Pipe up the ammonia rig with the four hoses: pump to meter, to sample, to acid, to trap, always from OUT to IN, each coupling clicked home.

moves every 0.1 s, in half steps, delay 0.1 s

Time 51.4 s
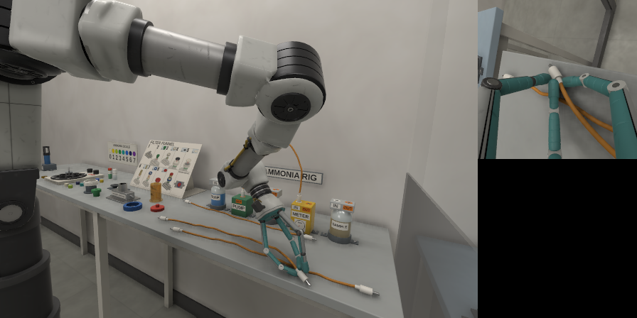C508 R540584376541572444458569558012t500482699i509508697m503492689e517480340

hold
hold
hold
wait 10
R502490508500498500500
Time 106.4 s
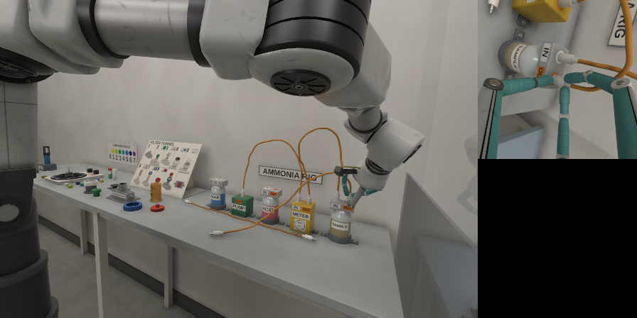C508 R591551419513565575556433548017t500487698i516509698m499514695e515475308

R493494510t500498501i495498499m501496500
R493486512t500499500i500501500m500501500
R493484506i501502500m499501500
R492482492t500499499i503503500m499502500
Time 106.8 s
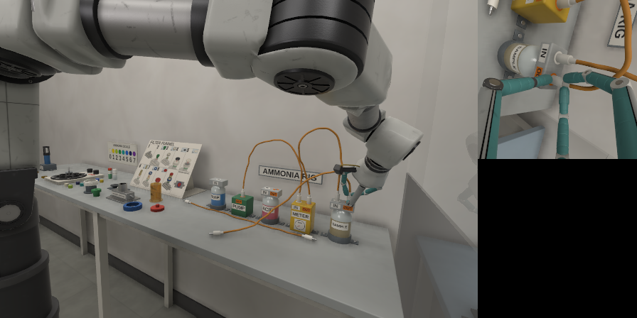C508 R591550419513566574557434549017t500485699i515507698m498513695e515474308

R487482477m499501500
R481476455m499501500
R474470445498500501500t500497501i501501501m494500502
R468458445493502512500t500496501m490498503
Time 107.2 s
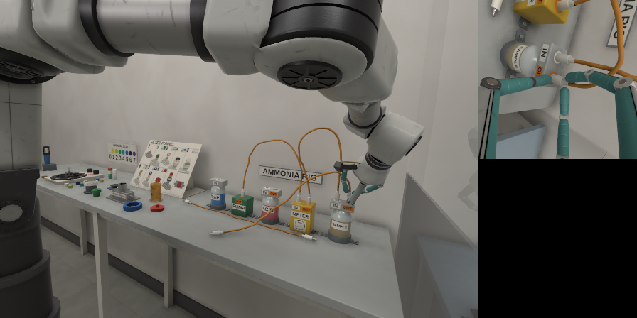C508 R590548415513567573557434550022t500484698i518510698m497515695e513472301

R456450454485502527500i499500501m489497503
R440444471472504543500m491497503
R423446484463506554500
R405450502456508558500t500499501i500500501m497499501e521470554
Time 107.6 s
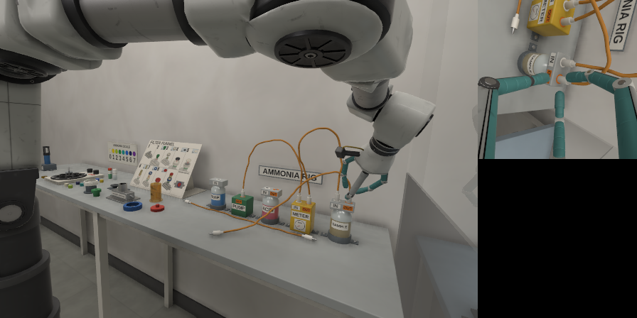C508 R583541408505573568565446553027t500480699i518510699m486512699e512470297

R390458514453510557500e522470564
R377470528452510553500e522472571
R368482534453510548500m499500500
R362494542455510541500
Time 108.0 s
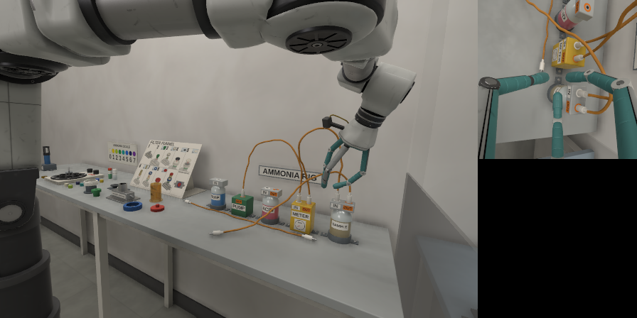C508 R564535408481586548580485558029t500479700i518511700m483511700e515464306

R361506547456510537500e515488577
R361518551458508535500e515494583
R363528553457508533500e511496590
R365542552458508528500e509506593
